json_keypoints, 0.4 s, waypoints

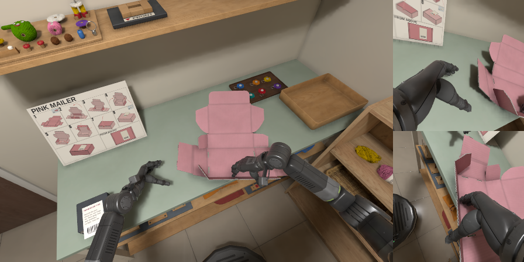R 425 -132 853, -21 -7 -98, 70 69 -20, 96, tips 16 -12 123, 20 106 124, 4 106 126, -13 107 121, -28 104 102. L 543 208 892, 8 -81 -58, -98 -17 10, 96, tips 15 10 124, 21 -104 125, 4 -104 126, -12 -105 122, -28 -103 103. Base. Camera 169 130 1640, 58 -13 -80, -28 -96 -4
{"right": {"points": [449.6, -123.6, 970.0, 383.9, -172.0, 864.6, 465.1, -92.5, 841.3], "thumb": [15.7, -12.2, 123.0], "index": [20.1, 106.4, 123.9], "middle": [3.8, 106.4, 125.7], "ring": [-12.6, 106.7, 121.4], "little": [-28.1, 104.1, 102.4]}, "left": {"points": [533.0, 304.5, 962.3, 486.1, 197.5, 898.0, 599.8, 217.6, 886.4], "thumb": [15.2, 10.3, 123.6], "index": [21.3, -103.9, 124.8], "middle": [4.0, -103.8, 125.5], "ring": [-12.2, -104.6, 121.9], "little": [-27.8, -102.9, 103.0]}, "base": [0.0, 0.0, 0.000]}

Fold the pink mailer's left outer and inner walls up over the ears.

{"right": {"points": [443.9, -135.9, 969.6, 396.6, -201.1, 863.4, 449.0, -100.0, 841.3], "thumb": [14.9, -11.7, 123.5], "index": [22.0, 105.5, 124.8], "middle": [3.8, 106.7, 125.7], "ring": [-12.5, 106.5, 121.3], "little": [-27.6, 104.6, 101.9]}, "left": {"points": [544.1, 305.5, 955.2, 496.3, 198.9, 891.0, 610.0, 218.5, 878.7], "index": [21.2, -103.6, 124.5], "middle": [4.1, -104.0, 125.5], "ring": [-12.1, -104.5, 121.9], "little": [-27.7, -102.5, 103.3]}}
